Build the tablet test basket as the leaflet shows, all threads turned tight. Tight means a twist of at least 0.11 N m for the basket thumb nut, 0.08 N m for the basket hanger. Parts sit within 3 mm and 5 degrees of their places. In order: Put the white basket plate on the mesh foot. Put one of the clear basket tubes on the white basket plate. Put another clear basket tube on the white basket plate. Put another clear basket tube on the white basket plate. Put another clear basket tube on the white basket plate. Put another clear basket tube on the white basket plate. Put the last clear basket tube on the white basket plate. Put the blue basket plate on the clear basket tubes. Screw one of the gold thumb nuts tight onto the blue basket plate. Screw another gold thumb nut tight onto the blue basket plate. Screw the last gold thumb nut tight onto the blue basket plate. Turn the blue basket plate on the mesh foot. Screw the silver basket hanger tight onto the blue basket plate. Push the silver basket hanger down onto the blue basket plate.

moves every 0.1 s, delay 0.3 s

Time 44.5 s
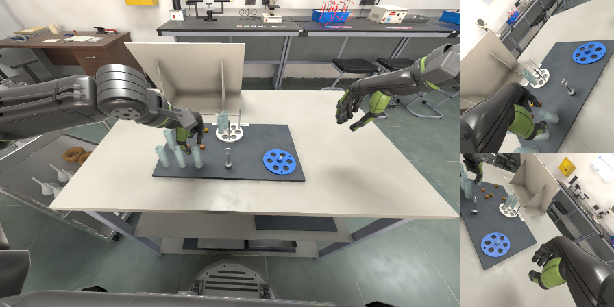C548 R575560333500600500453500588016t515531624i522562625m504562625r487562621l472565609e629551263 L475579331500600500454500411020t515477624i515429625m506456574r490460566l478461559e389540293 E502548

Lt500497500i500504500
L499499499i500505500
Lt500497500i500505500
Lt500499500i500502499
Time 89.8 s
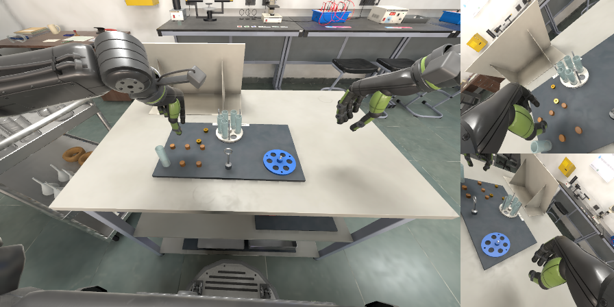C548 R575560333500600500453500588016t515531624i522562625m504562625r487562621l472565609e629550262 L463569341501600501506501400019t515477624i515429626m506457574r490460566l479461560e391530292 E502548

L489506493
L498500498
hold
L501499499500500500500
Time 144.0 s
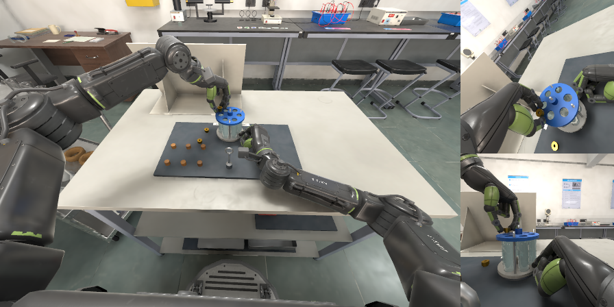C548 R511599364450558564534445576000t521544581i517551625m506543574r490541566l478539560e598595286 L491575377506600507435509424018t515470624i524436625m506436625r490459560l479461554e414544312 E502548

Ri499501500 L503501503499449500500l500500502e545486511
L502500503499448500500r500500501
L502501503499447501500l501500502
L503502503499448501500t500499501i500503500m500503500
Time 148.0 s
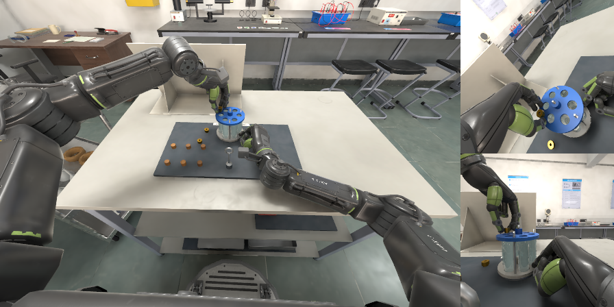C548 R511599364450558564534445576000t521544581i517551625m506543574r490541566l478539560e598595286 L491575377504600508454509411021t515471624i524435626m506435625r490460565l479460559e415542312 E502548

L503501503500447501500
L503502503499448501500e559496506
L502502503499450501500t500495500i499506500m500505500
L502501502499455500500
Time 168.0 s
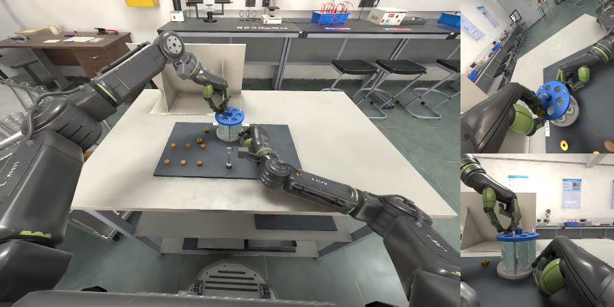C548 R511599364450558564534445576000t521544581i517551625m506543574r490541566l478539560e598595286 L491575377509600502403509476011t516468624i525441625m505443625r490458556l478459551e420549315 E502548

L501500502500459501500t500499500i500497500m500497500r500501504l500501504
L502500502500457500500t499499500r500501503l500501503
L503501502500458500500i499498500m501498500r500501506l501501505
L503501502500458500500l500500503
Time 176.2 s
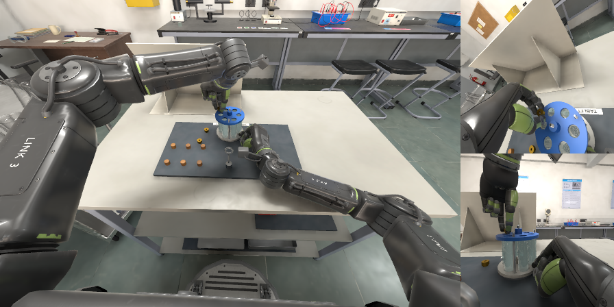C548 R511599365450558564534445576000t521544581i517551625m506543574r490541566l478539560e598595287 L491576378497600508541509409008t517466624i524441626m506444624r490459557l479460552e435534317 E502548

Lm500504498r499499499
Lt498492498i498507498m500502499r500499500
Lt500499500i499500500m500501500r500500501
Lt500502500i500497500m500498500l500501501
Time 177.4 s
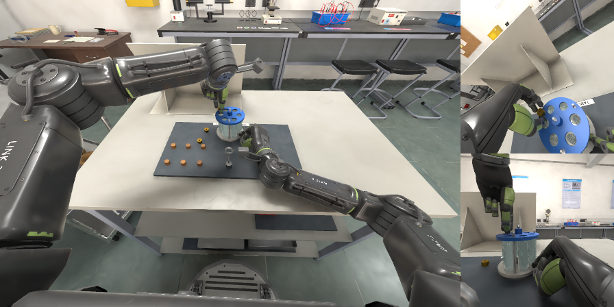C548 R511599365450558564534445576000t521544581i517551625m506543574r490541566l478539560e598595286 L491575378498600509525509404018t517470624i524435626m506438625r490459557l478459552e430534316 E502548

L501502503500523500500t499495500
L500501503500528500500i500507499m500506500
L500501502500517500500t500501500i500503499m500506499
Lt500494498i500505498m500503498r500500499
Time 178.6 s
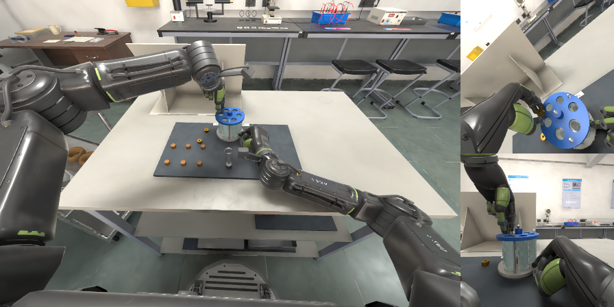C548 R511599364450558564534445576000t521544581i517551625m506543574r490541566l478539560e598595286 L491576377501600509494509401009t515465624i524440626m507442625r491460562l479460556e421536314 E502548

L501501503500541500500
L501501503500540500500m500502499r499499498l500499498
L501501502500533499500e503511503
L502501502501518499500t497490497r500499499l500499498
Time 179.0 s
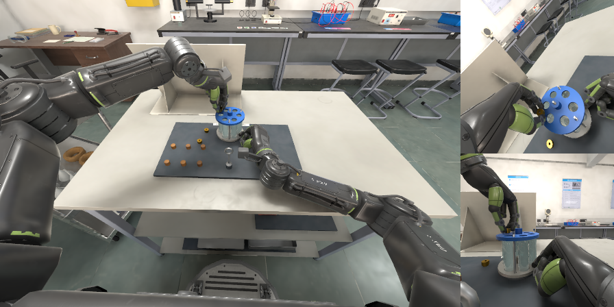C548 R511599364450558564534445576000t521544581i517551625m506543574r490541566l478539560e598595286 L491576378505600507446509416008t517465624i524441625m506443624r491460559l479460554e415541312 E502548

Ri499501500
L502501502500501501500t497489496r500499499
Lt497487496i498509497m500503499
Lt497486495i498510497r499499499
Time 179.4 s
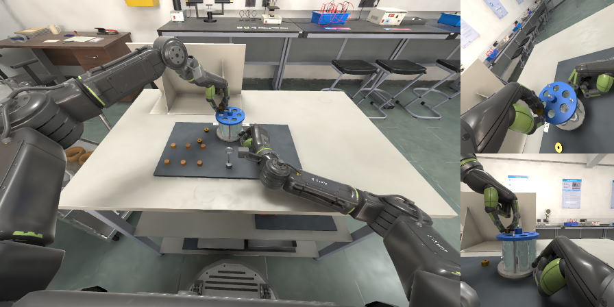C548 R511599364450558564534445576000t521544581i517551625m506543574r490541566l478539560e598595286 L491575378508599506419510442008t518465624i524441625m506443624r490459557l478458552e415545312 E502548

Lt498492497i499506498m500502499r500499500
Lt500499500i500501500m500501500r500500501
Lt500502500i500498500m500498500
Lt500504500i500496500m500496500r500501500
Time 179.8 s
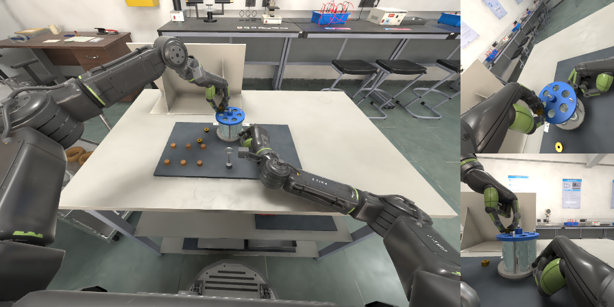C548 R511599364450558564534445576000t521544581i517551625m506543574r490541566l478539560e598595286 L491576378507600506419509442008t517465624i524441626m506443625r490458556l478458551e415545312 E502548

Li500496500m500496500
Li500497500
hold
Lt499501500m500498500r500500502l500501501
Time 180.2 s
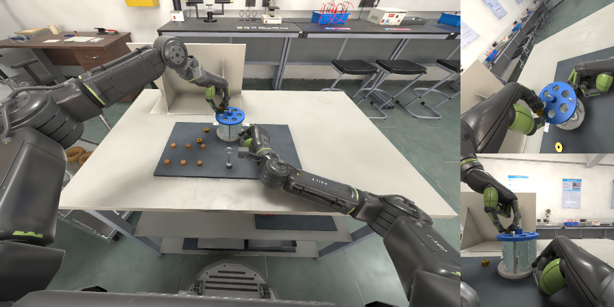C548 R511599364450558564534445576000t521544581i517551625m506543574r490541566l478539560e598595286 L491575378507600506419509442014t518468624i525438626m506440625r490459557l478458551e415545312 E502548

Li499500500m500498500r500501504l500502504
Lt498501500m500498500l500501503
L501501503499492500500r500501506l501501505
L502501503499477500500t499501501l501501504
L502500502500465501500r500499503l501501504
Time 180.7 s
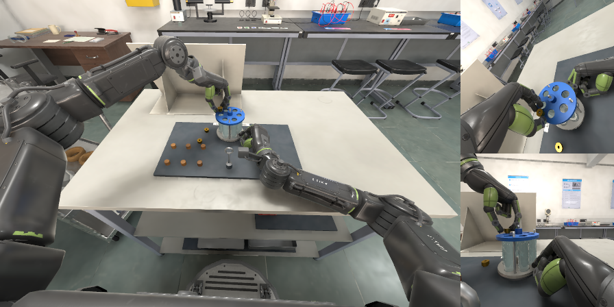C548 R511599364450558564534445576000t521544581i517551625m506543574r490541566l478539560e598595286 L491575378507600506419509443018t517470624i524436626m506437625r490460559l478460553e415545312 E502548

L503501502500460501500t499501500r500500502l500500502
L503501502500459500500t499494500i500506500m500504501r500500502l500500502
L503501502500459500500e521482505
L503500503500466500500t500495500i500506500m500505500
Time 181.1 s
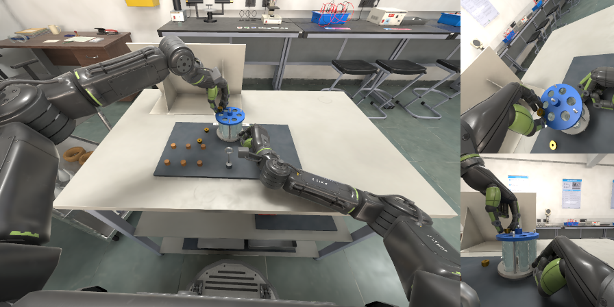C548 R511599364450558564534445576000t521544581i517551625m506543574r490541566l478539560e598595286 L491575378504600508445509417020t516471625i524436626m506436625r490460564l479461558e414541312 E502548

L502500503500482500500t501500500i500501500m500506500
Li500501499m500506499
Lm500506499
Ri499502500 Lt500494499i499505499m500501499
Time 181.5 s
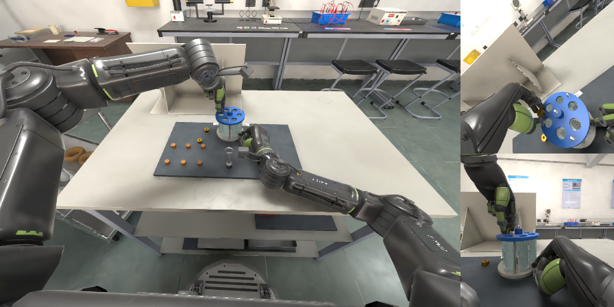C548 R511599365450558564534445576000t521544581i517550625m506543574r490541566l478539560e598595286 L491575378501600510494510401012t514467625i524440626m506441626r490460566l479461560e421534313 E502548

Ri499502500 Lt501487496i499508498m500503498r500499498l500500498
Ri499502500 Lt501481494i498510497m500506497r500500497
Ri499502500 L503502502t501483494l501500497
Ri499502500 Lt501487496i498508498m499505498r500500497
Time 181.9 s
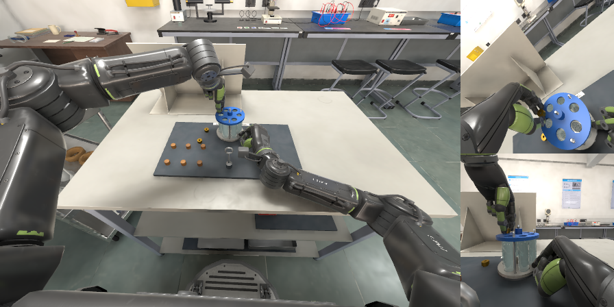C548 R511599365450558564534445576000t521544581i517550625m506543574r490541566l478539560e598595286 L491575378501600509495509401010t515468625i524441626m506444626r490460566l479461560e422534314 E502548

Ri499502500 Li498508497m499505497r500500497l501499497
Ri499502500 Lt501487496r500500497
Ri499502500 Lr500500497l500500498
Ri499502500 L502501502499502500500t502486495r500500497l500500498
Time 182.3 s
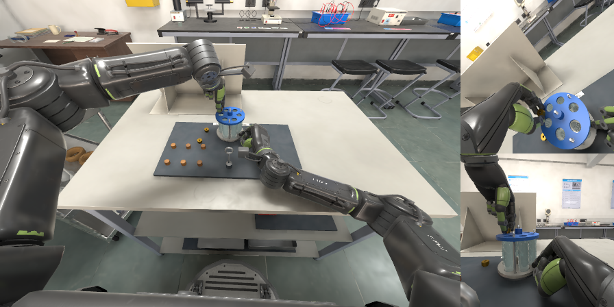C548 R511599365450558564534445576000t521544581i517551625m506543574r490541566l478539560e598595286 L491575378500600510495510401008t515466624i524441626m506444625r490460562l479461557e422534314 E502548

Ri499502500 L502501502499515500500i498509497l500500498
Ri499502500 L502502502499530500500t502485495m500506497r499499498l500499498
Ri499502500 L502502502500539500500l500499498
Ri499502500 L502501502500541500500t500485495i498511496r500499498
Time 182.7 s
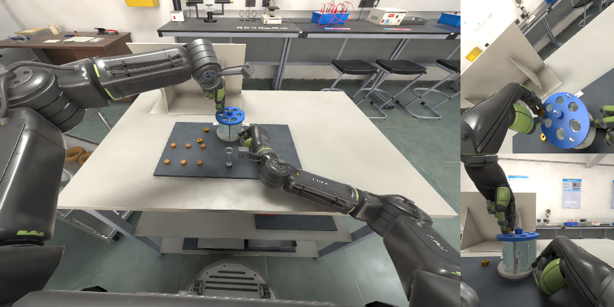C548 R511599365450558564534445576000t521544581i517550625m506543574r490541566l478539560e598595286 L491575378501600509491509401008t515465624i524441626m506444625r491460559l479460554e422534314 E502548

Ri499502500 L502502502500541500500t499483494i498512496m500507497r500499499l500499499
Ri499502500 L502502503500539500500
L502502502500526499500m500506498r500498499e503509503
L503502501500511500500
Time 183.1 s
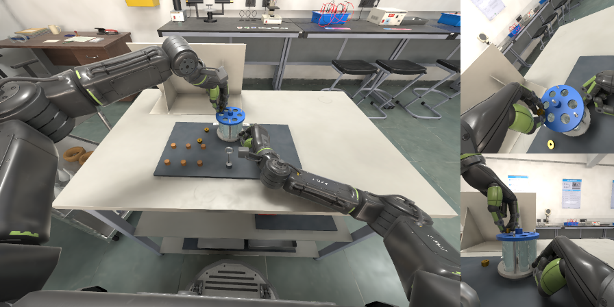C548 R512599364450558564534445576000t521544581i517551625m506543574r490541566l478539560e598595286 L491575377505600507440509420007t516465624i524441626m506444624r490459557l479459551e414540312 E502548

Lm500502499
L503502502499501501500
hold
hold
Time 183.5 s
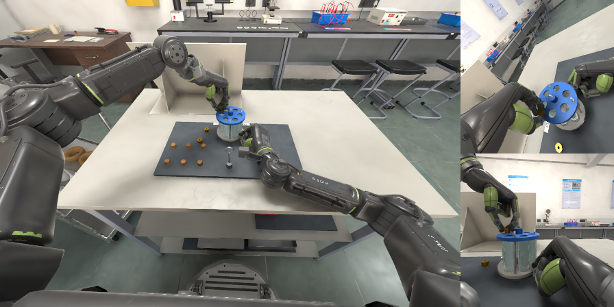C548 R512599364450558564534445576000t521544581i517550625m506543574r490541566l478539560e599595286 L491575378508599506419510442005t514465624i525441626m506447624r490457556l478458551e415544312 E502548

Lt502487496i497510497
Lt501495499i499504499m500501500
Ri499503500 Lt500501500i500499500m500499500
Lt500503500i501497500m500497500
Lt500504500i500495500m500495500
Lt501506500i499494499m500489501r500501502l501502502
L502502502i499497499m500489501r500502506l500502505
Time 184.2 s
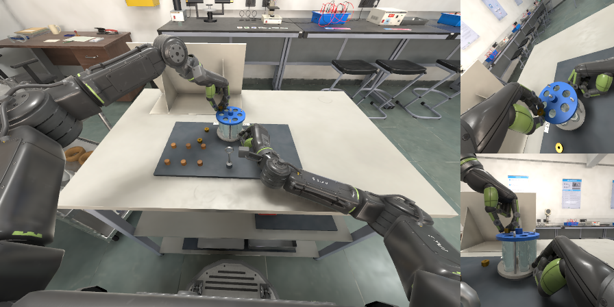C548 R512599364450558564534445576000t521544581i517550625m506543574r490541566l478539560e599595286 L491575378508600506419510443008t514467624i525439626m506446624r490457556l478458551e415544313 E502548

Lr500501504l500501504
Lt501499500i500501500m500498501r500501503l500501503
Ri499503500 Lm500501501r500502503l500500502
Ri499503500 L501501503499498500500r500502504
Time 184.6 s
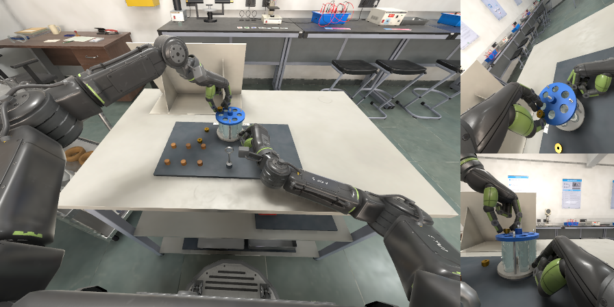C548 R512599365450558564534445576000t521544581i517550625m506543574r490541566l478539560e599595286 L492575377508600506418510443022t514472624i524434625m506435625r490459560l478460554e415544313 E502548

Ri499503500 L502501503499484500500l500500502
Ri499503500 L503501502500469501500
Ri499503500 L503501502500461501500r500499501l500500502
Ri499503500 L503501502500459500500t500496500i500505500m500505500r500499502l501500502
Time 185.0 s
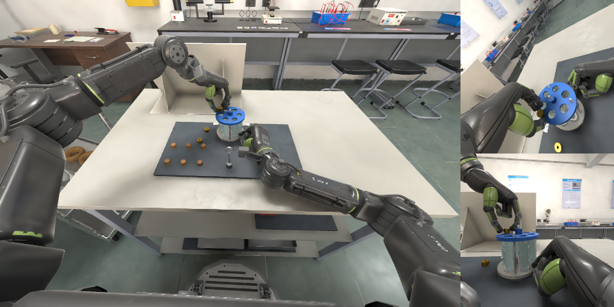C548 R512599365450558564534445576000t521544581i517551625m506543574r490541566l478539560e599595286 L491575378508600505421509440021t515471624i524435625m506435626r491461564l478460557e415544313 E502548

Ri499503500 L503501503500459500500
Ri499503500 L503501503500461500500t500496500i500506500m500506500e523484506
Ri499503500 L503501503500474500500t500501500i500506500m500506500
Ri499503500 Li500506500m500506500
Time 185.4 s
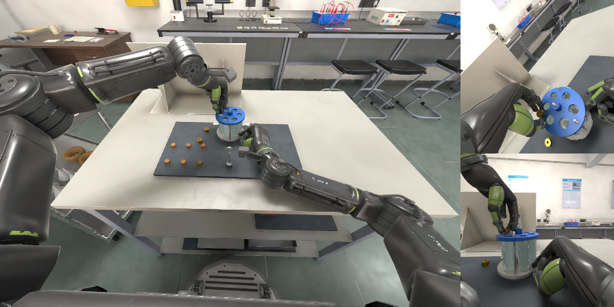C548 R512599365450558564534445576000t521544581i517551625m506543574r490541566l478539560e599595286 L491575377503600509466509407016t515469624i524438626m506438626r490460566l479461559e416537312 E502548

L501501503499498500500i499506500m500501499
Ri499503500 Lt501492498i499502499m500503498r500500499l500500499
Ri499503500 L502501502499502500500t501484496i498504498m500505497r500500497l500500497
Ri499503500 L501502501499515500500i499504497m500506497
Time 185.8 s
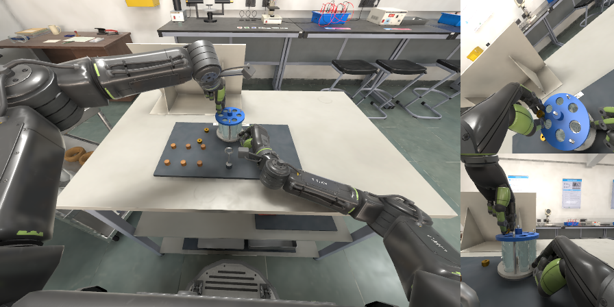C548 R511599364449558564534445576000t521544581i517551625m506543574r490541566l478539560e598595286 L491576377501600510495510401012t515471625i525444626m506443627r490460566l479461560e422533313 E502548

Ri499503500 L500501500500531500500t501487496i499506497r500500497l501500497
Ri499503500 L500501501500539500500m500507497r500500497l501500498
Ri499503500 L500501502500541500500t500488496i498508497m500508496l501500498
Ri499503500 L501501503500541500500t499488496r499500497l500500498
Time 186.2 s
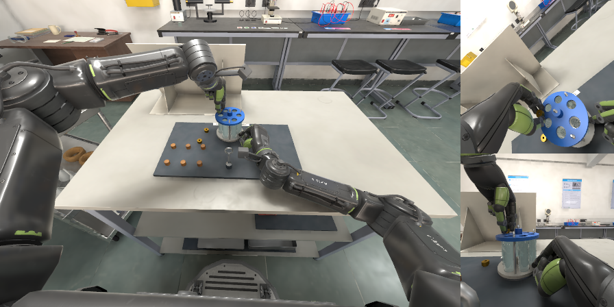C548 R511599364449558564534445576000t521544581i517551625m506543574r490541566l478539560e598595286 L491576377502600509480509402009t515467624i524443626m506442626r491460564l479461557e420534313 E502548

Ri499503500 L501501503500539500500t497490497m500505498l500500498
Ri499503500 L502501502500526499500m500503499r500500497l500500498
Lt495490497r500499497l500499498
hold
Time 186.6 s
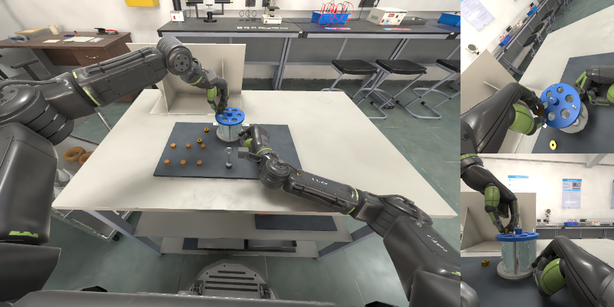C548 R511599364450558564534445576000t521544581i517551625m506543574r490541566l478539560e598595286 L491576377506600506429509430007t519466624i524442626m506445624r490460560l479460554e413541311 E502548

L502501502t496487496i498509497m500504498l500499499
Lt497489496i498508497r500499499e500496500
Lt499496499i499503499m500501499r500499500
L502501502500501501500t500501500i500499500m500499500r500500501
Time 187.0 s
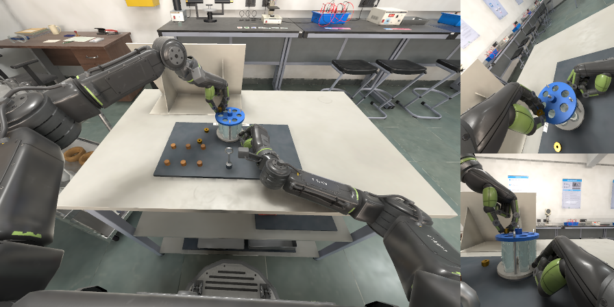C548 R511599364450558564534445576000t521544581i517551625m506543574r490541566l478539560e598595286 L491576377508600505419510442008t517466624i524442625m506445625r490459557l479460552e414545312 E502548

Lt500503500i500497500m500497500l500501501
Lt499505500i500495500m500495500r500501500
hold
Ri499502500 Lt500502500m500497500
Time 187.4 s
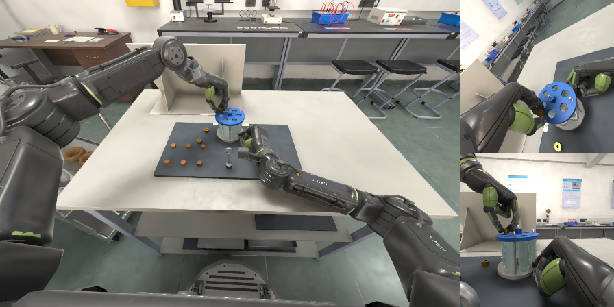C548 R511599364450558564534445576000t521544581i517551625m506543574r490541566l478539560e598595286 L491576377507600506419509443010t518468624i524441626m506444625r490459558l479459552e414544312 E502548

Lt500499500i500498500m500496500r500500501
Lt499499500r500500502l501501502
Lt498499500r500499505l501502503
L501501503499498500500t498500500r500500504l500500505
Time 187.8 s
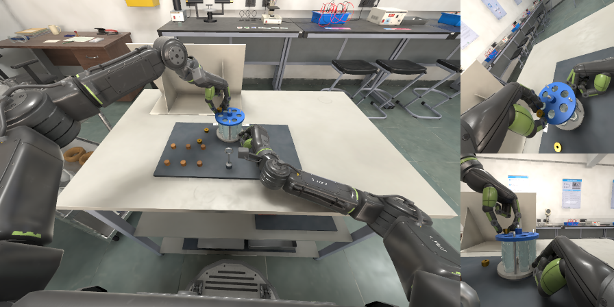C548 R511599364450558564534445576000t521544581i517551625m506543574r490541566l478539560e598595286 L491576377507600506418509443019t517472624i524436626m506439625r490460558l478460553e414544312 E502548

L501501502499484500500
L502501502500469501500m500499500r500500502l500499503
L503501502500461501500r500500502
L503501502500459500500t500496500i499506499m500504500r500500503l501500502
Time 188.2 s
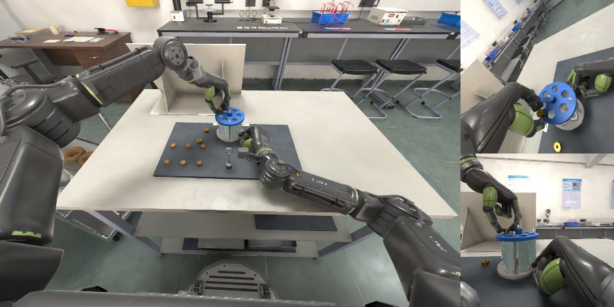C548 R511599364450558564534445576000t521544581i517551625m506543574r490541566l478539560e598595286 L491576377507600505421509440020t515471624i524435626m506436625r490460562l479461557e414544312 E502548

L503501502500459500500e517481503
L502501502500461500500t500496500i500505500
L502500503500474500500t500501500i500504500m500504500
Li500499500m500504500
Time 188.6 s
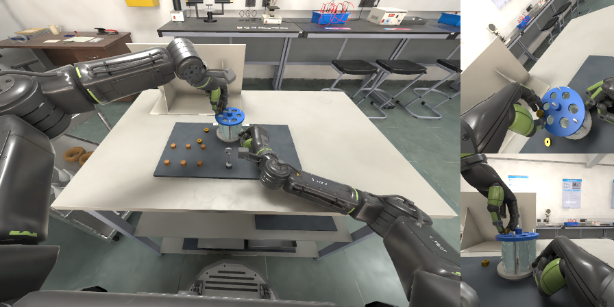C548 R511599364450558564534445576000t521544581i517551625m506543574r490541566l478539560e598595286 L491576377503600508465509407016t515469624i524438625m506438625r491460565l479461559e415537311 E502548

Lt500497500i500501500m501500500
Lt501490498i499503499m500501499r500500498l500500498
L502501502499502500500t501491498r500500497l500500497
L501501502499515500500m500503498
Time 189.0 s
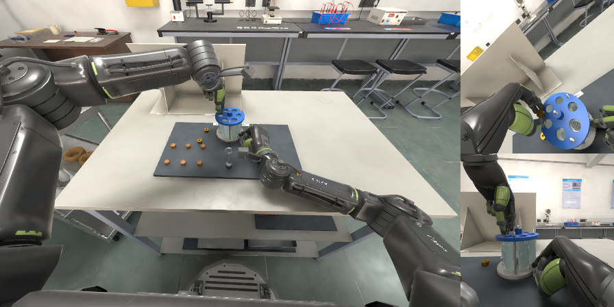C548 R511599364450558564534445576000t521544581i517551625m506543574r490541566l478539560e598595286 L491576377501600510495510401013t515470624i524441625m506442625r491460566l479461560e422533313 E502548

L501502501500530500500t500491497i499505498m500504498r500500497l501500497
L501502501500539500500t500490497i499506498m500505498r499500497e477512493
L501501502500541500500t499489496i499508497l501499498
L501501503500541500500t498488496i499509497m500506497r500500497l500500498
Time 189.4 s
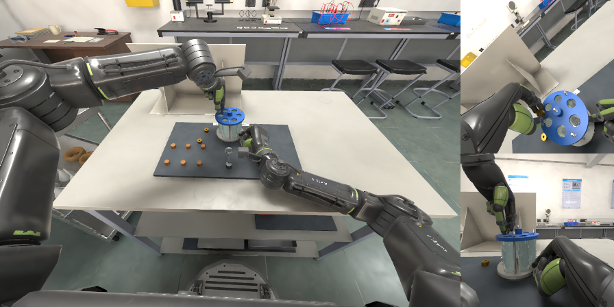C548 R511599364450558564534445576000t521544581i517551625m506543574r490541566l478539560e598595286 L491576377502600509480509402010t516466624i523441625m506441625r491460563l479461557e420533313 E502548

L501501503500539500500t498487496m500507497l500500498
L501501503500526499500r500499497l500500498
L502501502t497492498i498506498m500503499l500499498
Lt496491497i498507498l500499498
